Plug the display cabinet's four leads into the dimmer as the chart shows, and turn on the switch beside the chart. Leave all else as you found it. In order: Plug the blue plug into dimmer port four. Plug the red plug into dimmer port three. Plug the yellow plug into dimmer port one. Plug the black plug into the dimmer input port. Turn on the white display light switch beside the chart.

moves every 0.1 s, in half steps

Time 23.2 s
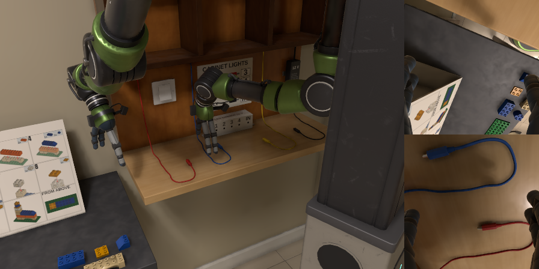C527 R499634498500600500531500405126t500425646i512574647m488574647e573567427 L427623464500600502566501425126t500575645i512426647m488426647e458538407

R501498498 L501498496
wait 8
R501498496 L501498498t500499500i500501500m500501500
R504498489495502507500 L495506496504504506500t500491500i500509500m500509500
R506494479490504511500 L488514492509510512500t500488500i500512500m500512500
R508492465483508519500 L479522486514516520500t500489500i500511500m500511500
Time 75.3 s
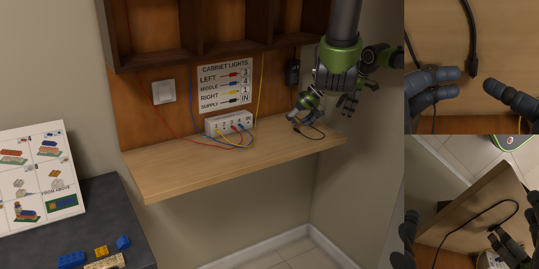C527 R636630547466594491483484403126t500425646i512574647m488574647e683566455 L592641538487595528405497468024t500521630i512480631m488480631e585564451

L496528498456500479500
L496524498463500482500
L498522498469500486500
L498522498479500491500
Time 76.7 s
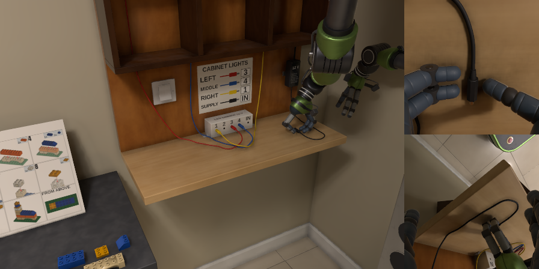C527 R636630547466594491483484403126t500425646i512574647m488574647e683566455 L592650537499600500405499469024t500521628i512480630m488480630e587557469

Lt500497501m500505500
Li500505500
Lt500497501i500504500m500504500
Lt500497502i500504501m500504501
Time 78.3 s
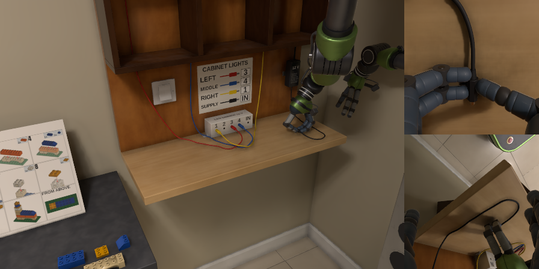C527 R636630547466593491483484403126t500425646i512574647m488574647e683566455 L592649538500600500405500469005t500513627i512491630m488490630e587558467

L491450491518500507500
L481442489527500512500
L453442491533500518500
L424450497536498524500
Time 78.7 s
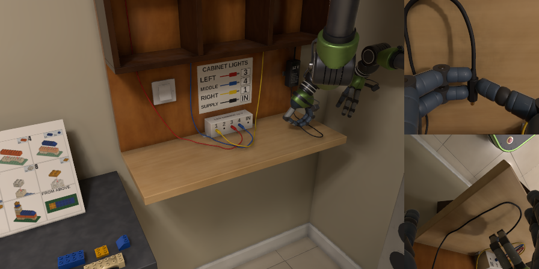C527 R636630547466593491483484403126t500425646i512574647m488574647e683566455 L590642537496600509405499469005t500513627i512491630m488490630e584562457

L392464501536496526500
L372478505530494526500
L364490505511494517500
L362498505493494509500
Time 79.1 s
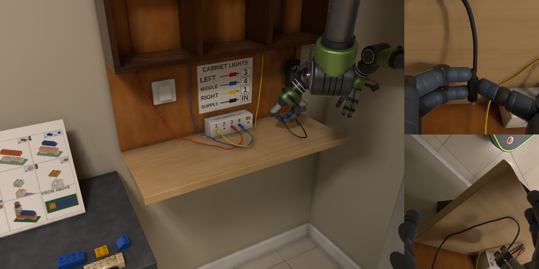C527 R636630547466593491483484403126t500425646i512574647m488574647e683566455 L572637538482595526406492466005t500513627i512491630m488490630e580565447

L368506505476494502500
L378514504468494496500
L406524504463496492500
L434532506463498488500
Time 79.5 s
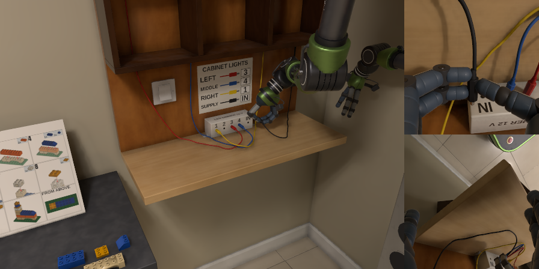C527 R636630547466594491483484403126t500425646i512574647m488574647e683566455 L553639539483598512407488465005t500513627i512491630m488490630e576563455

L464536508465500488500
L482532507471500490500
L492520505482500493500
L498510500
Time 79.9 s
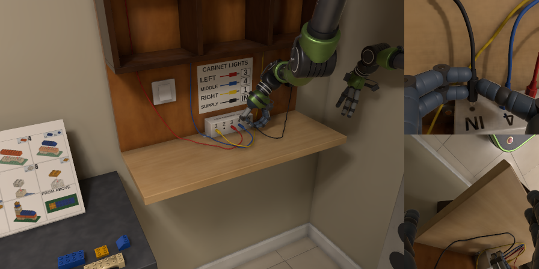C527 R636630547466594491483484403126t500425646i512574647m488574647e683566455 L548644540488599496407488467005t500513627i512491630m488490630e574558468

hold
hold
hold
hold
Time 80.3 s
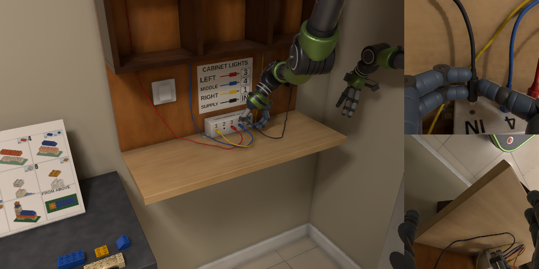C527 R636630547466594491483484403126t500425646i512574647m488574647e683566455 L548645540489599494406488467005t500513627i512491630m488490630e574557469

hold
L498498504500498500500
L495496510500496500500
L491496517
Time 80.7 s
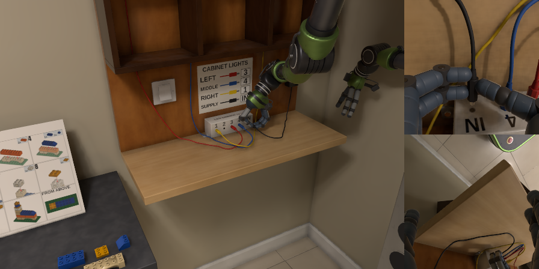C527 R636630547466594491483484403126t500425646i512574647m488574647e683566455 L548644541489599494407488466005t500513627i512491630m488490630e574557470

L489496519
L488496523
L488494525
L488494525
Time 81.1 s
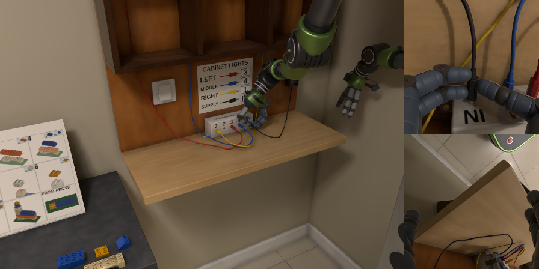C527 R636630547466594491483484403126t500425646i512574647m488574647e683566455 L546644543489599493407488465005t500513627i512492630m488490630e573554475

L488494527
hold
hold
L495496510
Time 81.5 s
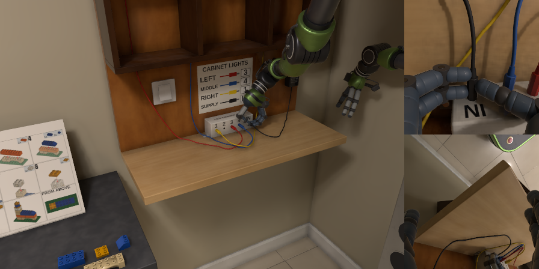C527 R636630547466593491483484403126t500425646i512574647m488574647e683566455 L546644545489599493407488465005t500513626i512491630m488490630e572552478

L498496504
L500498500
L502498496
L502498496
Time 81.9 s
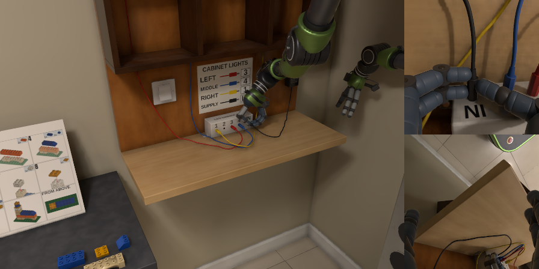C527 R636630547466594491483484403126t500425646i512574647m488574647e683566455 L546644545489599494407488465005t500513626i512491630m488490630e572553477

hold
hold
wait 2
Lt500495498i500504497m500505497
Lt500502501i500496499m500497499
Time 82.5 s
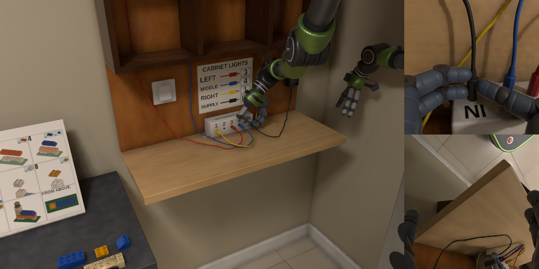C527 R636630547466594491483484403126t500425646i512574647m488574647e683566455 L546644545489599494407488465005t500513627i512491630m488490630e573554476

Lt500506503i500491501m500492501
Lt500507503i500490501m500491501
Lt500507503m500493501
Lt500503501i500496500
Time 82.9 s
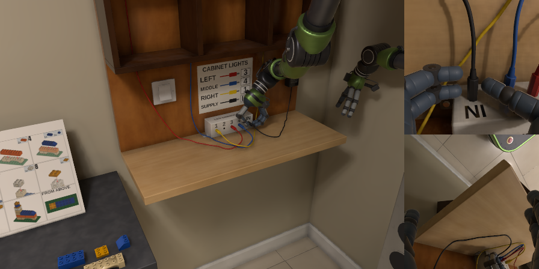C527 R636630547466594491483484403126t500425646i512574647m488574647e683566455 L546644545489599494407488465021t500520630i512482631m488482631e573554476

Li500499500m500499500
L500498496
L502490494508500501500
L505480488518498503500
L507466482530496506500
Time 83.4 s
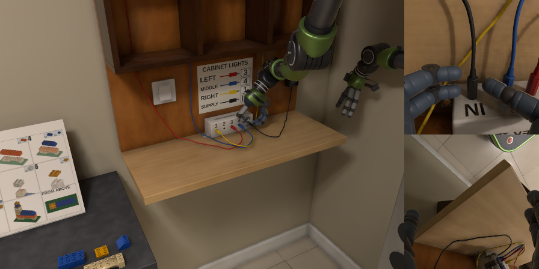C527 R636630547466594491483484403126t500425646i512574647m488574647e683566455 L546643544489599499407489464022t500520630i512481631m488481631e573555473

L504456474541496509500
L481454463547496511500
L455456453549498513500
L426460445551498513500
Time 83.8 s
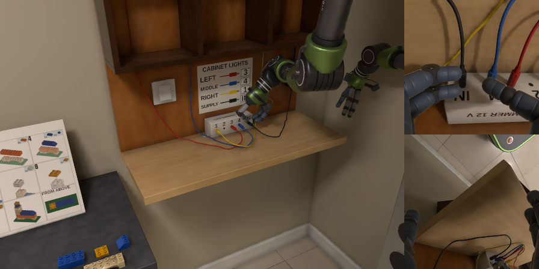C527 R636630547466593491483484403126t500425646i512574647m488574647e683566455 L543636540483596521408493460022t500520630i512481631m488481631e574564453

L408462440551500515500
L400464437551500515500
L396464437551500517500
L394462437551498517500
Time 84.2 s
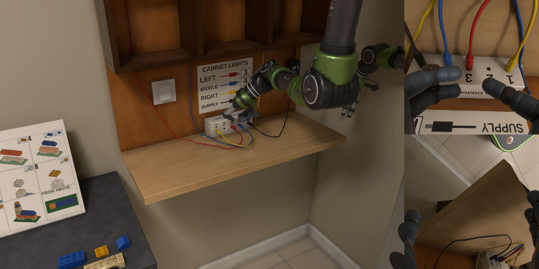C527 R636630547466593491483484403126t500425646i512574647m488574647e683566455 L530632532477588543409496459022t500520630i512481631m488481631e574567432

L392462441549498517500
L388460445547498517500
L382458450543500515500
L375454452537500516500
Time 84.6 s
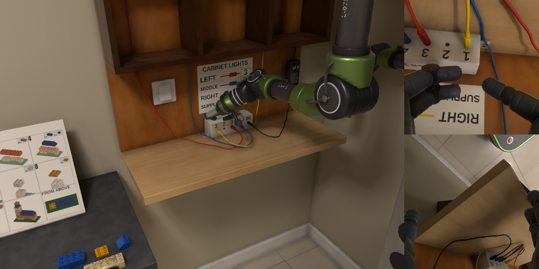C527 R636630547466594491483484403126t500425646i512574647m488574647e683566455 L513625525471572563409500458022t500520630i512481631m488481631e578567420

L369450457533500514500
L363446463527500514500
L359444467525498512500
L360442471523498512500
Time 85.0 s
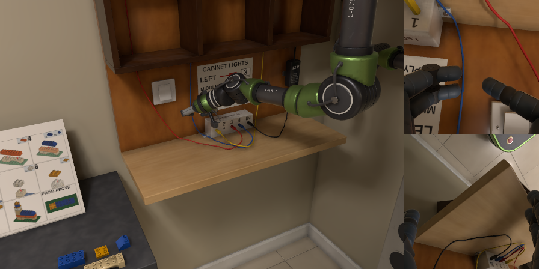C527 R636630547466594491483484403126t500425646i512574647m488574647e683566455 L490617519467558574409501459022t500520630i512481631m488481631e581567421

L364444473523498511500
L384452476519498511500
L406460480517498509500
L441474486
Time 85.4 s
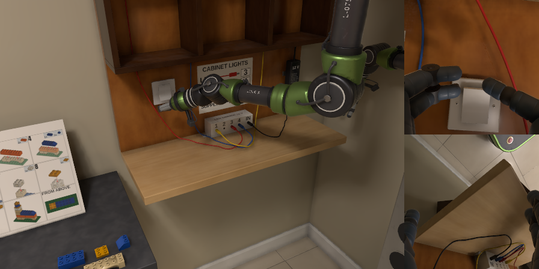C527 R636630547466594491483484403126t500425646i512574647m488574647e683566455 L474610516464550579409500458022t500520630i512481631m488481631e576567426

L469486490
L488492495
hold
hold
hold
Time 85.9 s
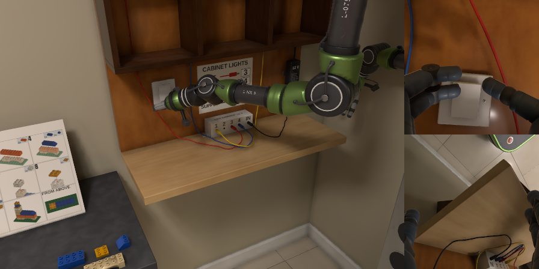C527 R636630547466594491483484403126t500425646i512574647m488574647e683566455 L469608515463547580409500458022t500520630i512481631m488481631e575567428

hold
hold
hold
L504498498
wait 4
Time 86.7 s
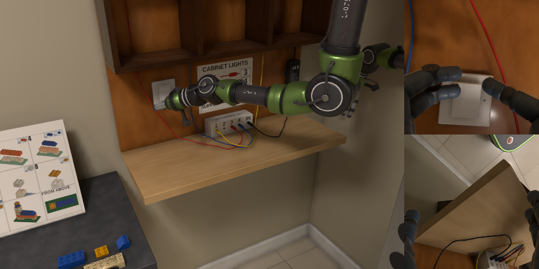C527 R636630547466594491483484403126t500425646i512574647m488574647e683566455 L470608515463547580409500458022t500520630i512481631m488481631e575567428

L495498512t500494500i500505500m500505500
L490498527
L485498539i500505500m500505500
L483498541t500494500i500505500m500506500
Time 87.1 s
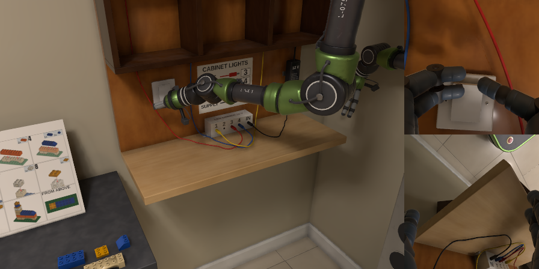C527 R636630547466594491483484403126t500425646i512574647m488574647e683566455 L468608519463547580409500458012t500515630i512486631m488486631e573567429

L484498535t500494500i500505500m500505500
L488498527i500505500m500505500
L491498521t500494500i500505500m500506500
L493498516t500495500i500505500m500506500
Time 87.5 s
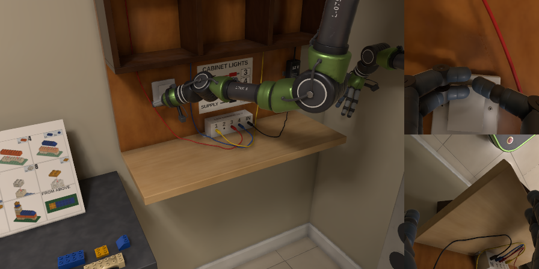C527 R636630547466594491483484403126t500425646i512574647m488574647e683566455 L466608524463547580409500458000t500508630i512491631m488492631e569567432

Li500505500
Lt500497498i500503499m500502499
Lt500493495i500505497m500505497
Lt500491493i500506496m500507496
